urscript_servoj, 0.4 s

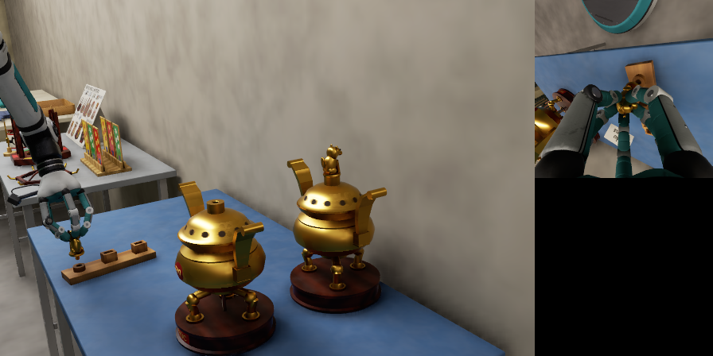R joints -82 57 85 -21 61 44, 208 500 109, 27 -38 -88, 63 77 -14, 21, tips 0 -18 145, 17 -6 145, 11 15 145, -11 15 145, -15 -5 144. Torso joints 777. Base. Camera 590 -800 587, 6 96 -28, 100 -8 -6
servoj([-1.4364, 0.9885, 1.4814, -0.3718, 1.0698, 0.7625])
rq_move(221)
set_thumb([0.000, -0.018, 0.145])
set_index([0.017, -0.006, 0.145])
set_middle([0.011, 0.015, 0.145])
set_ring([-0.011, 0.015, 0.145])
set_little([-0.015, -0.005, 0.144])
set_torso([0.777])
set_base([0.000, 0.000, 0.0000])

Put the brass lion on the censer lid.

servoj([-1.4044, 0.8063, 1.6658, -0.4755, 1.0177, 0.6208])
rq_move(245)
set_thumb([0.000, -0.004, 0.137])
set_index([0.000, 0.001, 0.135])
set_middle([0.000, -0.002, 0.133])
set_ring([0.000, -0.001, 0.134])
set_little([-0.001, 0.000, 0.135])
